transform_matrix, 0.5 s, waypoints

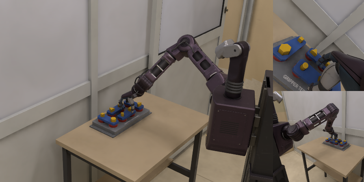R 539 -305 75, -1 -1 -100, 92 -39 0, 52, tips 13 7 105, 20 72 106, 6 71 105, -8 34 52, -18 33 47. Base. Camera 111 1399 1051, 20 -87 -44, -97 -24 5
matrix: 0.395 0.919 -0.009 0.539 0.919 -0.395 -0.010 -0.305 -0.013 -0.004 -1.000 0.075; gripper: 0.052; thumb: 0.013 0.007 0.105; index: 0.020 0.072 0.106; middle: 0.006 0.071 0.105; ring: -0.008 0.034 0.052; little: -0.018 0.033 0.047
base: 0.000 0.000 0.000

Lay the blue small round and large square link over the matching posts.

matrix: 0.394 0.919 -0.010 0.460 0.919 -0.394 -0.011 -0.272 -0.014 -0.005 -1.000 0.167; gripper: 0.069; thumb: 0.013 -0.002 0.105; index: 0.020 0.080 0.106; middle: 0.006 0.081 0.105; ring: -0.008 0.034 0.055; little: -0.017 0.033 0.050
